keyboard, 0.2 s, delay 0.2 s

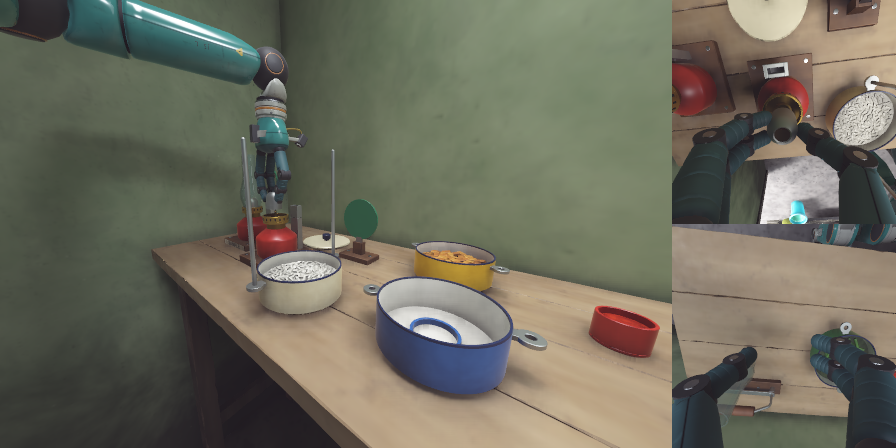R 454 21 -51, -1 100 -1, -84 0 54, 56, tips 0 -37 145, 12 36 146, -12 36 146. L -131 36 476, -2 100 0, 64 1 -77, 24, tips 0 21 145, 12 -20 147, -12 -20 146. Base. Camera 964, 0 20 98, 100 0 0

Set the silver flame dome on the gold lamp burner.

L> f1 w1 i1 l1 x15
